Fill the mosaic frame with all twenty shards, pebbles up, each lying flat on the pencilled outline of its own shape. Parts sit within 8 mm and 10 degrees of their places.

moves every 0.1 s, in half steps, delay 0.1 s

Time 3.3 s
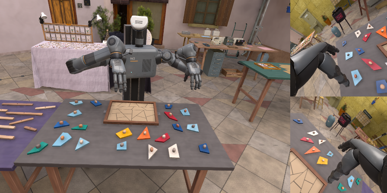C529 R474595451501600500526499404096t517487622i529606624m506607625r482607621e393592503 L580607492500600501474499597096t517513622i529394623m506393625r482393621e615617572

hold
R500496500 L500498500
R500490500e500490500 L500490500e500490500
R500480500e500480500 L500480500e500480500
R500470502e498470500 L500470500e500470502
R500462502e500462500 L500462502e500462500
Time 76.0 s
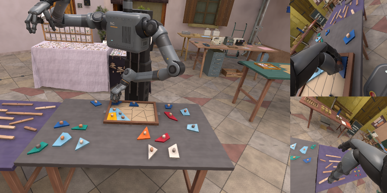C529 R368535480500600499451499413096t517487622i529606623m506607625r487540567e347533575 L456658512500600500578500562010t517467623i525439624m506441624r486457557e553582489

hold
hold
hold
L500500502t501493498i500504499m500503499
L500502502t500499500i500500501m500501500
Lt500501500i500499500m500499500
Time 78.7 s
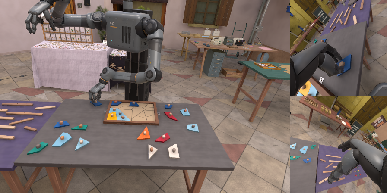C529 R368535481500600499451499413096t517487622i529606623m506607625r487540567e347533575 L419660511500600499572500570019t517471624i525436625m506436625r487460567e520596494

L500514500t500496500i499506500m500505500
Lt500496500i499506500m500505500
Lt500501500i500501500m500505500
Lm500505500
Li500500499m500505500
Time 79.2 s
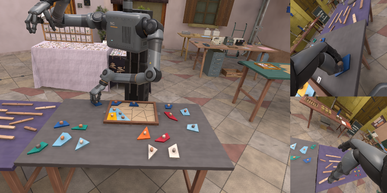C529 R368535481500600499451499413096t517487622i529606623m506607625r487540567e347533575 L419661511500600499572501570012t516470624i525440625m506443625r487460567e519596494

Lm500505500
Lt501493499i500505499m500502499r500500499
Lt502487497i499508498m500503497r500500497
Lt502482495i499509497m500505496
Lr500500497
L500498498i499510497m500507497r500500497
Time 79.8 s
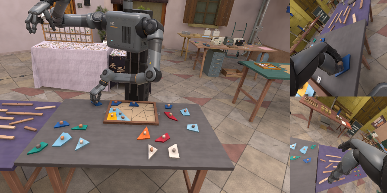C529 R368535481500600499451499413096t517487622i529606623m506607625r487540567e347533575 L419661511500600500572500570009t516468623i525441625m506445624r487460564e519596494

L500478498r500500497
L504452499500498500500r500500497e505494489
L528430500500486500500e521494493
L559424500500474500500m500506497r500499497e543498506
L591450500500462500500e566502523
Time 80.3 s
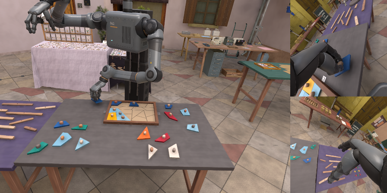C529 R368535480500600499451499413096t517487622i529606623m506607625r487540567e347533575 L423650511500600500567500574008t516468624i525442625m506446624r487459560e524595493

L613480499500450500500e580502536
L623498497500446500500r500499498e585498543
L623500497500446498500e585492545
L621502498500446498500e583484545
L617504498500448498500e579478544
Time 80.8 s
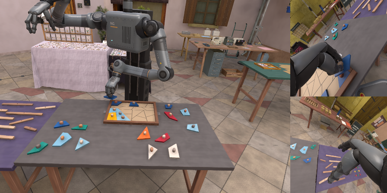C529 R368535481500600499451499413096t517487622i529606623m506607625r487540567e347533575 L453646511500600500528500596008t516468624i525442625m506446624r486458556e547594504

L603516498500456498500e566478537
L579528499498466498500e546482528
L544534500498480500500e523490517
L516532500500492500500e505498507
L502520500
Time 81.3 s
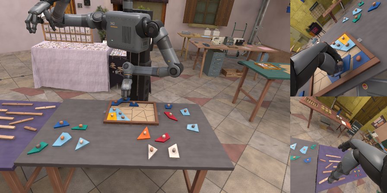C529 R368535481500600499451499413096t517487622i529606623m506607625r487540567e347533575 L473652510500600500498500600008t516468624i525442625m506446624r486458556e557590510

L500506500
hold
hold
L498504498500496498500
L497508494500492498500
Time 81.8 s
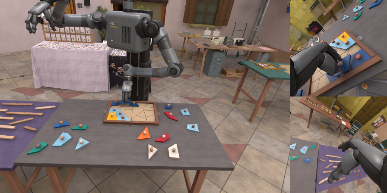C529 R368535481500600499451499413096t517487622i529606623m506607625r487540567e347533575 L473654510500600500497500600008t516468624i525442625m506446624r486458556e557590510

L497514496
L500520498500496500500
L500520502
L501514506
L501508506
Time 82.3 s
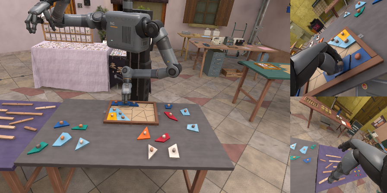C529 R368535481500600499451499413096t517487622i529606623m506607625r487540567e347533575 L473658510501600500493500600008t516468624i525442625m506446624r486458556e555592512

L501506504
hold
hold
hold
R503528492t500505502i499495501m500494500 L500502502t501492498i500505498m500503499
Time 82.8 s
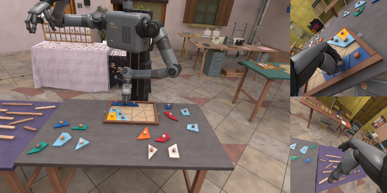C529 R368535480500600499451499413096t517487622i529606623m506607625r487540567e347533575 L473659510501600500493500600008t516468624i525441625m506445624r486458556e555592512

R507558481502504500500t500511502i499489501m500489500 Lt500501500i500501500m500501500
R512586470502508500500t500511502i499489501m500488500 Li500499500m500499500
R513602466500510500500t500511500i499488500m500488500 Lt500502500i500499500m500499500
R517612465500512500500t500510500i499489500m500488500 Lt500502500i500498500m500498500
R517612465500512500500t500509500i499489500m500488500 L500496500t500503500i500497500m500497500
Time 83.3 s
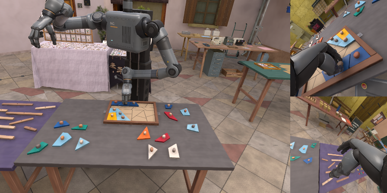C529 R371558473501600500445501416069t517503624i527588625m506589625r487540567e348542572 L473659510501600500493500600013t516471624i525439625m506443625r486458556e555592512

R517612465498512500500t500511500i499489500m500488500 L502470498t500507500i501490499m500487499r500501504
R517610465498512500500t500510500i499489500m500488500 L503442490t501505500r500502506e512488486
R517614465500514500500t500509500i499488500m500488500 L512432458500502500500t501502500i500495500m500492500r500502508e526474468
R517612465500514502500t500509500i499494500m500495500 L524438424500504500500m500498500e540456452
R517612463500512502500t500509500i499495500m500495500 L531456401500506500500t500499500i500501500r500500504e547440445
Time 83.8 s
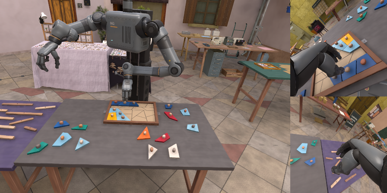C529 R376588464500600501435501424037t517517624i526571625m506572625r487540567e353556564 L475646502501600500494500600029t517476624i526430625m506431624r487460564e561586506

R519612463498512500500t500503499i500496499m500497499 L535474388500508500500m500501500e549428443
R517612465498512500500t501514496i499489497m500489497r500500498 L537484386500510500500e545420445
R517612465498512500500t500503500i500499500m500499500r500501500 L537484386498510500500e542416450
R515610466500512500500t500510498i500497499m500497499r500500499 L537482386498508500500e534414455
R515612466500514500500t499496501i500505501m500504501r500500501 L537482386500508500500
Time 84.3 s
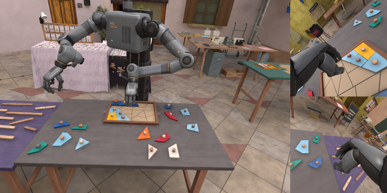C529 R380618454500600501427501431020t517528623i525565624m506566624r487541566e362569555 L485641472501600500502500600027t517475624i525431625m506432624r487460566e572565492

R517610463498514500500t499497501 L537482386500508500500
R517610465498512500500m500503501e551536461 L539484386498508500500
R514598472498510500500t500498501e546528465 L537484388498508500500
R509586479498508500500e545524472 L537484386500508500500
R504564487 L537482386500508500500
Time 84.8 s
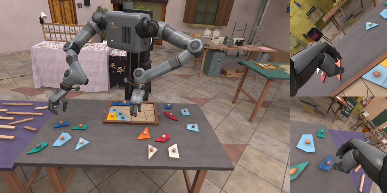C529 R384646445500600500421500439027t517525624i525569624m506569624r487540567e376578545 L495637441500600501510499599027t517475624i525431625m506432624r487460566e575546485

R501544494500502498500 L537482386500508500500
R500524500500502498500 L537484388498508500500
L537484388498508500500
L533484399498508500500
L528486411500506500500
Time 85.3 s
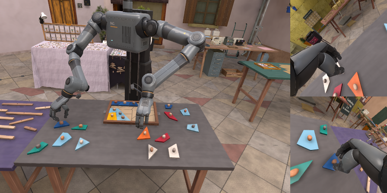C529 R385652445500600500420500440027t517525624i525569624m506569624r487540567e379579544 L505632411500600500518500598027t517475624i525431625m506432624r487460566e574539481

L521490434500504500500
L516492455498504500500
L507496479
L503500494
R500500500 L500500500e497496496
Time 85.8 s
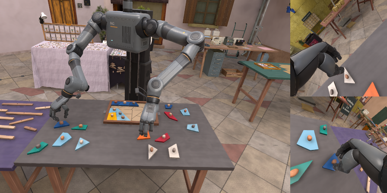C529 R385652445500600500420500440027t517525624i525569624m506569624r487540567e379579544 L509631400500600500521500598027t517475624i525431625m506432624r487460566e572539479

hold
hold
R492510497498500500500
R485522496t500504499i500498500m500498500
R490534497t500506499i500496500m500496500
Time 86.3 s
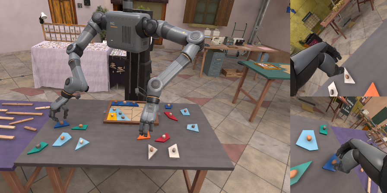C529 R383654444500600500420500440026t517526624i525568624m506568624r487540567e380580544 L509631400500600500521500598027t517475624i525431625m506432624r487460566e572539479

R496538501t500505500m500496500
R500534502i500496500m500496500
R502524500t500498500i500496500m500496500
R500512500t500497500i500496500m500496500
R500512502i500496500m500496500
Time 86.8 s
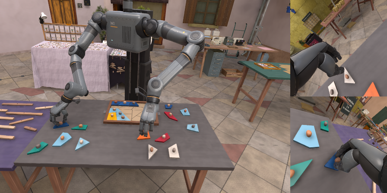C529 R383660444500600499420500440016t516529623i525562624m506562624r487540567e383581543 L509631401500600500521500598027t517475624i525431625m506432624r487460566e572539479

R500512502i500496500m500496500
Ri500501500m500495500
Rt501504499i500499499m500499499
Rt502510498i500496499m500497498r500500497
Rt502515496i499493498m500495497
Rt502514496m500494497r500500497
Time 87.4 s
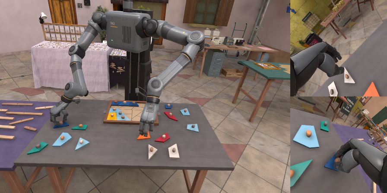C529 R383660444500600499420499440012t516531623i525560624m506559624r487540564e383581543 L509631401500600500521500598027t517475624i525431625m506432624r487460566e572539479

Rt502514496i499493498m500493497r500500497
Rr500500497
R500506502r500500497
R500484502502498500500
R505454503502494500500r500501497e471484508
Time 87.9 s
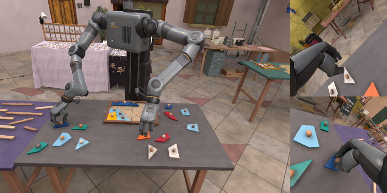C529 R383660444500600499420500439011t517531623i525559624m506559624r487540560e382581544 L509631400500600500521500598027t517475624i525431625m506432624r487460566e572539479

R528428512500480500500e453478523
R561426530500460500500t501511497i500494498m500494498r500501498
R589454548500442500500t501512497r500501498
R605482556500432500500
R611496559500428500500m500493497r500501499e470488534
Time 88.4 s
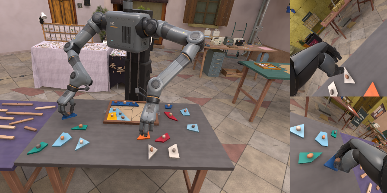C529 R403646455500600499456499410011t517531623i525559624m506559624r487542557e371578553 L509631401500600500521500598027t517475624i525431625m506432624r487460566e572539479

R613498559502426500500e473482524
R613500559502426498500e480482513
R613500559500428498500e484484504
R613498559500428498500e487484494
R613498559500426498500t500512496e493482481
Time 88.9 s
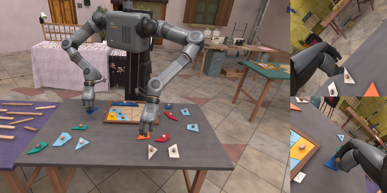C529 R430646469500600500514500401011t517531623i525559624m506558624r486543556e365573556 L509631401500600500521500598027t517475624i525431625m506432624r487460566e572539479

R613500559500426498500e499478466
R615500561500426498500
R613498559502428498500
R615498559502426498500
R615498559500426500500
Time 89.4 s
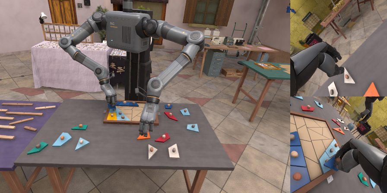C529 R460646485500600500573500431011t517531623i525559624m506558624r486543556e368568543 L509631400500600500521500598027t517475624i525431625m506432624r487460566e572539479

R613498561500426500500e553454398
R615498561500426498500e574444389
R613498559502426498500t499512497
R611498559502428500500
R607502558500430500500
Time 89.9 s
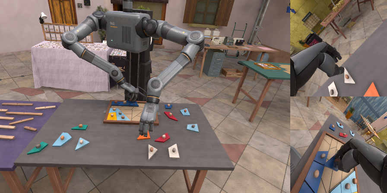C529 R489646501500600500600500491011t516531623i525559624m506559624r486543556e390552515 L509631400500600500521500598027t517475624i525431625m506432624r487460566e572539479

R592512552500440500500
R570520541500454500500e652430459
R542526525500474500500e601466484
R515526508500490500500e544506500
R500518500e510512503
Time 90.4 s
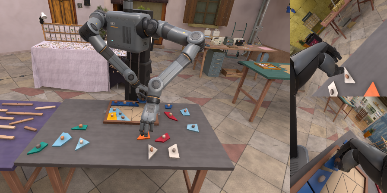C529 R505652510499600500596501526011t516531623i525559624m506559624r486543556e421540505 L509631401500600500521500598027t517475624i525431625m506432624r487460566e572539479

Re500506502
R500500500t500510497i500495499m500495498
Rt499508498i500496499m500496498
hold
hold
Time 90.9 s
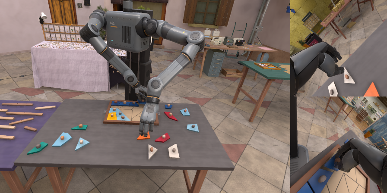C529 R505653510500600500596500526011t515531623i525559624m506559624r486543556e421541506 L509631400500600500521500598027t517475624i525431625m506432624r487460566e572538479

Rt500508498m500495498
Re478518503
Re459542510
R500498500e452556517
Re453560523
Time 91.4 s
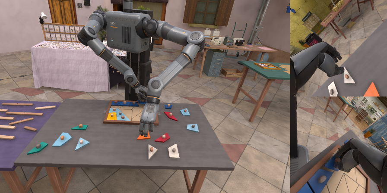C529 R505652510500600500596500526011t515531623i525559624m506559624r486543556e414548508 L509631400500600500521500598027t517475624i525431625m506432624r487460566e572539479

Re454566531
Re459570536
R500498498e465570541
Rt502508498e470572547
Re477572552
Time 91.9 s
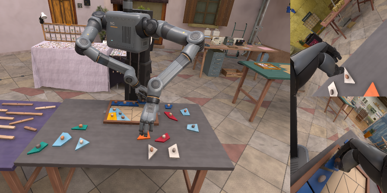C529 R505652510500600500596500526011t515531623i525559624m506559624r486543556e404566518 L509631400500600500521500598027t517475624i525431625m506432624r487460566e572539479

Re485570555
Re494568559
R500500498e500562561
R502506498498494500500e509538537
R502514500498486500500e515512508
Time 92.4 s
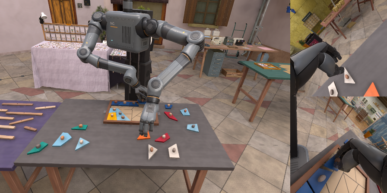C529 R505653510500600500596500528011t516531623i525559624m506559624r486543556e403582531 L509631401500600500521500598027t517475624i525431625m506432624r487460566e572539479

R504518501498486500500
R502520500t500510497i500495498
R496520503t500512496m500494497
R491516507t501513496i500494498
R491510505
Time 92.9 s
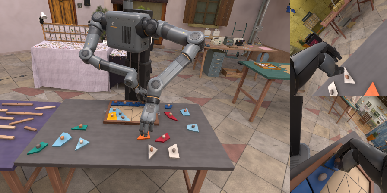C529 R504658510500600499594501534010t516532623i525559624m506559624r486543556e405583532 L509631400500600500521500598027t517475624i525431625m506432624r487460566e572539479

R494506503
hold
hold
hold
R500500500t501507498i500496499m500496499
R500502500t500501500i500499500m500499500
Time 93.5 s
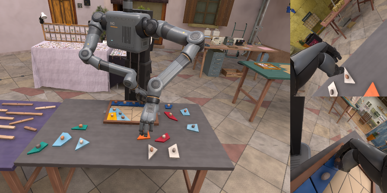C529 R504659511500600499594501534011t516532623i525559624m506559624r486543556e404583532 L509631400500600500521500598027t517475624i525431625m506432624r487460566e572539479

Rt500499500i500501500m500501500
Rt500499500i500502500m500502500
Rt500498500i500502500m500502500
R498496500t500498500i500503500m500503500
R498470500t500494500i501508500m500508500r500499503
R500442498502498500500r500499505
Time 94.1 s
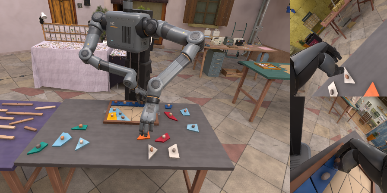C529 R504657511500600499594501534020t516527623i525564624m506564625r486542557e403583532 L509631400500600500521500598027t517475624i525431625m506432624r487460566e572539479

R500434498t501498500r500499505
R500444500i500501500m500501500r500499506
R498468500r500499505
Rr500499504
hold
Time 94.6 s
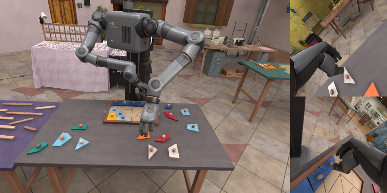C529 R503646510500600500594500535026t517525623i525568624m506568625r487540566e400580529 L509631400500600500521500598027t517475624i525431625m506432624r487460566e572539479

hold
B505500500
B517500500
R500500498 B532500500
B541500499
R495502491 B539500499
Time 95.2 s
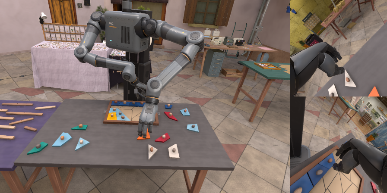C529 R500645503499600500594501535026t517525623i525568624m506568625r487540566e395580519 L505630393500600499520501598027t517475624i525431625m506432624r487460566e566539469

B528500499
B513500500
B502500505
B497500513
B497500523
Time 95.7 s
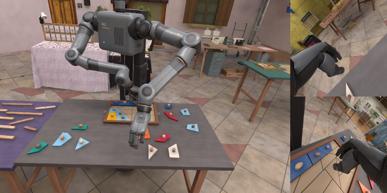C529 R495645494500600500594500535026t517525623i525568624m506568625r487540566e392580512 L500631384500600500520500598027t517475624i525431625m506432624r487460566e563539464

B497500532
L501504496 B498500539
B497500546
B496500553
R503500504 L503496504 B495500559
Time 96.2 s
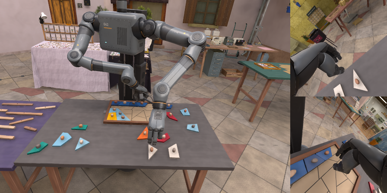C529 R503646499500600500588500547026t517525623i525568624m506568625r487540566e400580502 L524631391500600500507500600027t517475624i525431625m506432624r487460566e577538480

B495500565
R500500500 B495500570
B494499575
L500500502 B494499579
L503498504500498500500 B493499582
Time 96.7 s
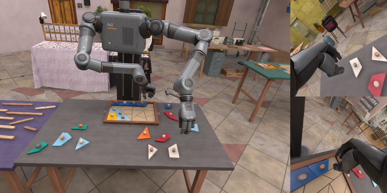C529 R518646514500600500571500570026t517525623i525568624m506568625r487540566e417580489 L568631416500600500479500598027t517475624i525431625m506432624r487460566e593538514

B493499584
B493499585
B494499585
L498500498 B494499585
B494499582
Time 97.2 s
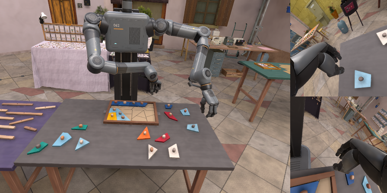C529 R528646533500600500549500587026t517525623i525568624m506568625r487540566e440580479 L604631453500600500451500587027t517475624i525431625m506432624r487460566e601538558

B494499579
B494499577
B494499573
B494499568
B495500562
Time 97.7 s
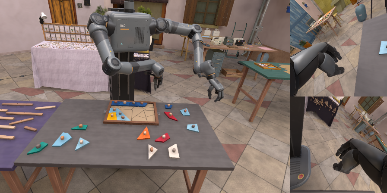C529 R533646554500600500522500598026t517525623i525568624m506568625r487540566e463580478 L628631499500600500429500570027t517475624i525431625m506432624r487460566e595538597

B496500555
B497500550
L499500496 B497500542
B497500534
B498500526
